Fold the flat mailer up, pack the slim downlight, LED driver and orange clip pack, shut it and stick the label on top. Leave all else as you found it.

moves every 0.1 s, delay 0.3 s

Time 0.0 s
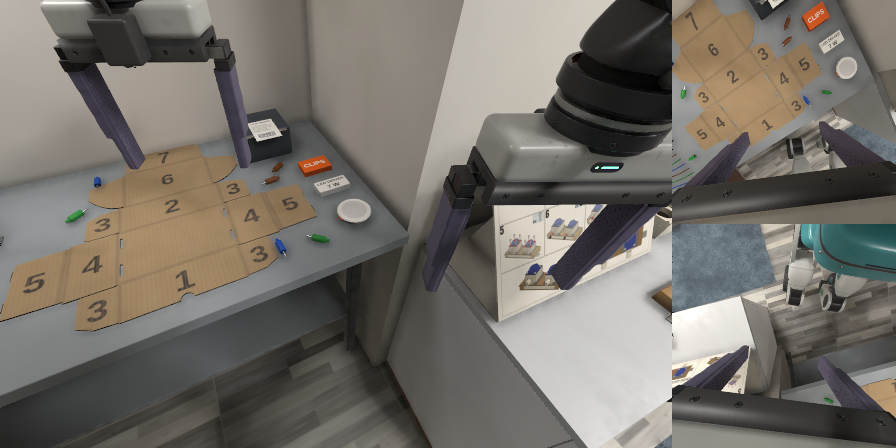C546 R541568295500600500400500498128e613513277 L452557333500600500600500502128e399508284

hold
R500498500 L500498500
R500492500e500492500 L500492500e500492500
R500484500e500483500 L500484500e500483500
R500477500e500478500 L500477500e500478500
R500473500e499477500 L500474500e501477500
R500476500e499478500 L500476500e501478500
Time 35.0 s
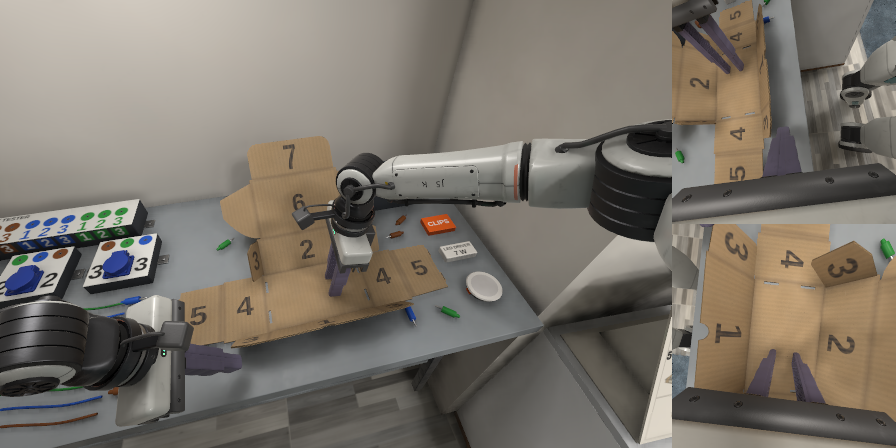C546 R497634337483599496479500598030e568540303 L461625295535590526527517405000e368553251

L512500543
L522500533
L526500520
L525500510
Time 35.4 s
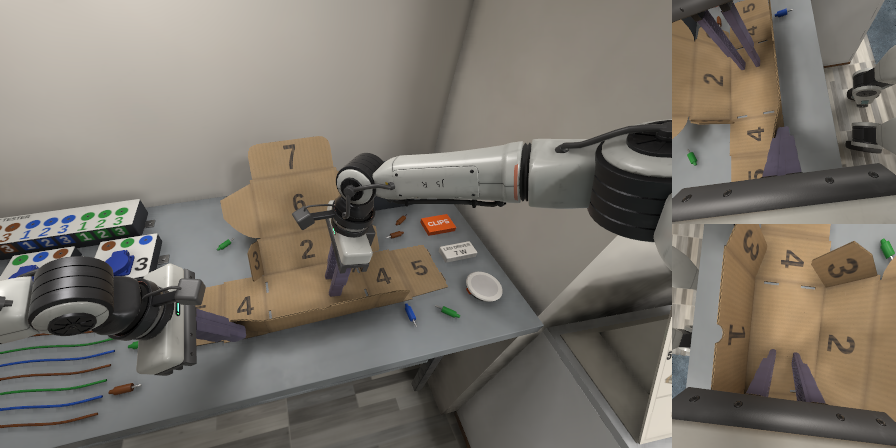C546 R497634337483599497479500598030e568540303 L458626310535590526527517405000e370554255

L527500498e514506517
L526500494
L505496505499500500500
L480492519497500502540
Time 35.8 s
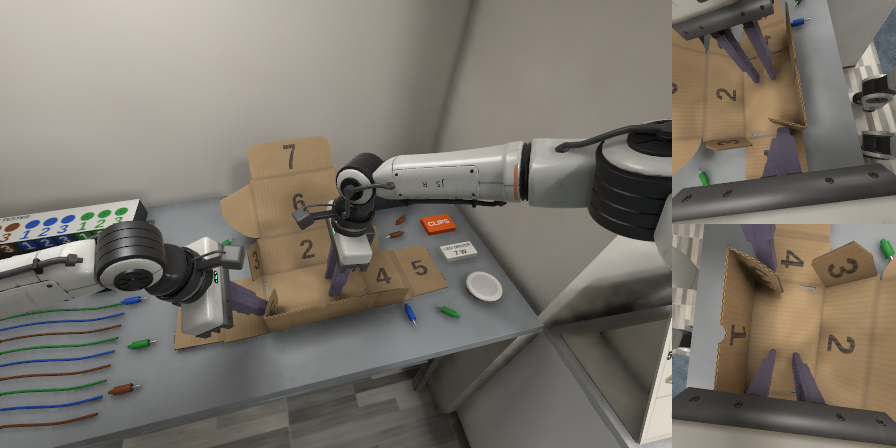C546 R497634337483599496479500598030e568540303 L468626319535590526526517405000e379558267

L465487521494500506540
L464483513490500510540
L463482505487501513540
L462485500487501514540
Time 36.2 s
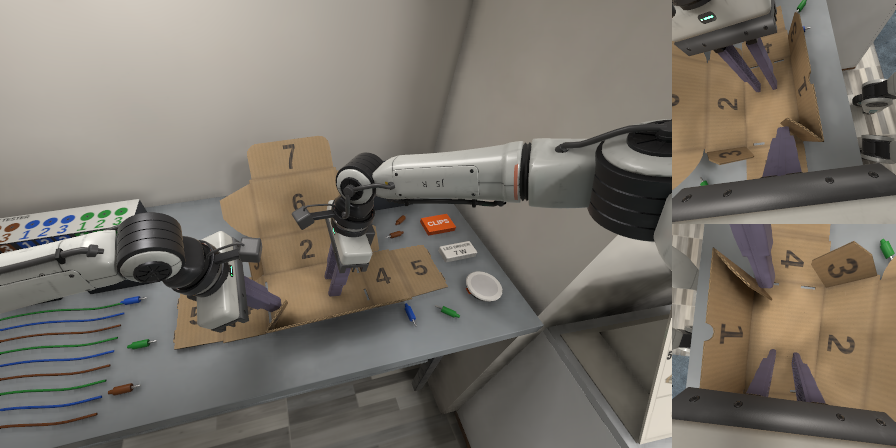C546 R497634337483598496479500598030e568540303 L472625320534591525527516405000e381557271

L462496496490500513540
L461508493493500512540
L460517492495500511540e493496493
L463519492497500509525
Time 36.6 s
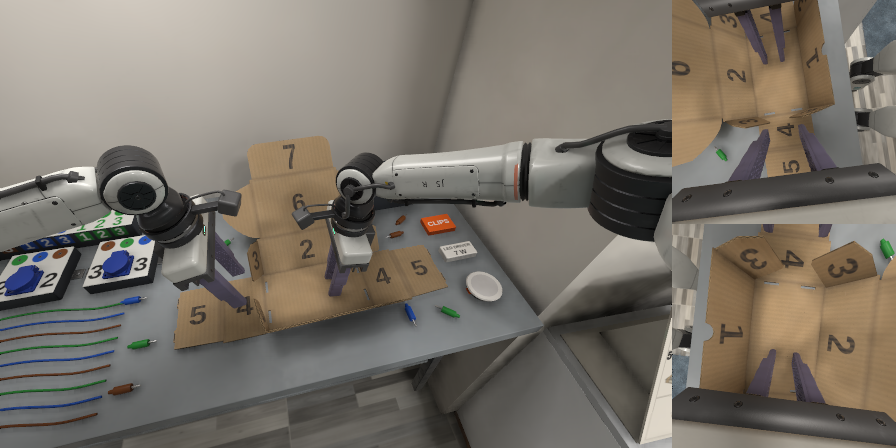C546 R497634337483598496479500598030e568540303 L454617325517598508524504403064e382550274

L477513496499500505500
L492505498
hold
L500501501
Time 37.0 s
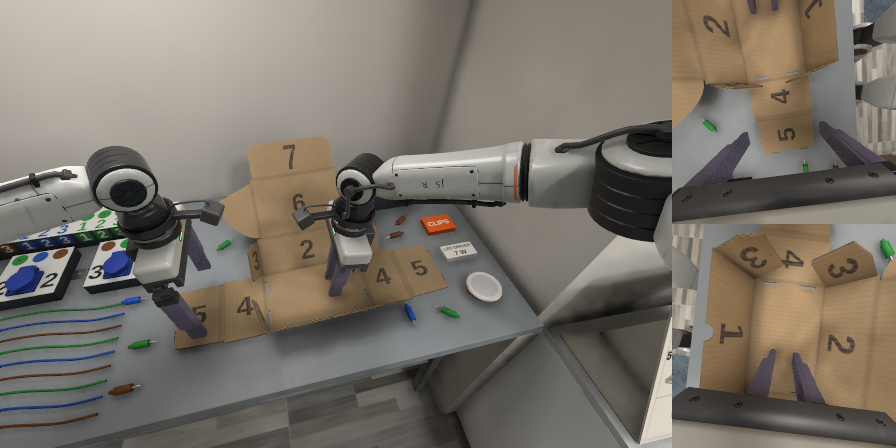C546 R497634337483598496479500598030e568540303 L437622321502600500524500403128e380549272

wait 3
L500501502
hold
L500501501
hold
